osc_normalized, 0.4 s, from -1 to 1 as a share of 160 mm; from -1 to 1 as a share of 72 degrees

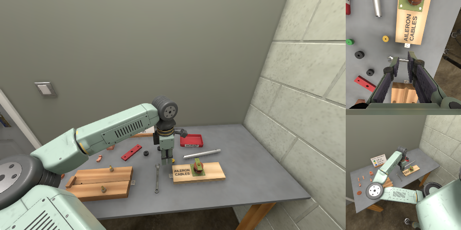R 613 28 111, 0 0 -100, -98 -19 0, 19. Base. Camera 246 0 548, 86 0 -51, 0 -100 0

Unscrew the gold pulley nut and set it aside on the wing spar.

[0.003, -0.249, 0.041, 0.003, 0.000, -0.599, 0.67, 0.000, 0.000, 0.000]
